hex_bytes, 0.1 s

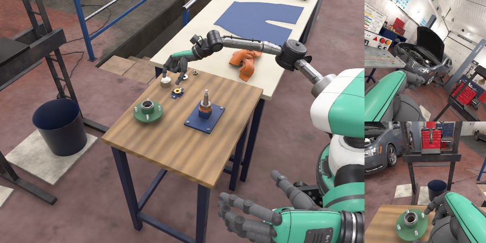R -55 723 954, -41 78 -47, -75 0 66, 35, tips 15 12 124, 15 81 125, 6 43 74, -10 40 66, -21 39 59. L 112 440 274, -55 25 80, 84 17 52, 96, tips 15 12 123, 21 -106 124, 4 -106 125, -13 -107 122, -28 -104 102. Base. Camera 1763, -1 71 70, 100 1 0

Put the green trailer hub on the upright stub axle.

8108BC8E780E7C67FCA27800800800800800800800800800800800800800800800800800800800800800000800800800800800800800800800800800800800800800800800800
